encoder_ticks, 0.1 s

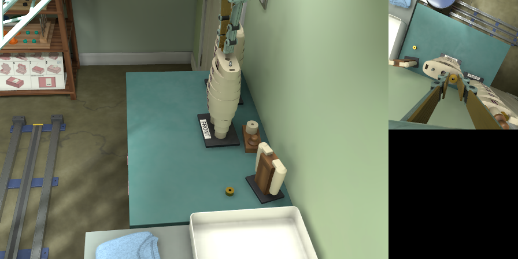R joints 6 53 50 0 77 -163, 1037 -109 334, 0 0 -100, 40 92 0, 26. Torso joints 152. Base. Camera 86 -809 1010, 57 48 -66, 68 -73 7
2118,2649,2621,2048,2922,199,26,152,0,0,2048

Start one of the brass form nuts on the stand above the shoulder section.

2118,2650,2624,2048,2919,199,10,152,0,0,2048
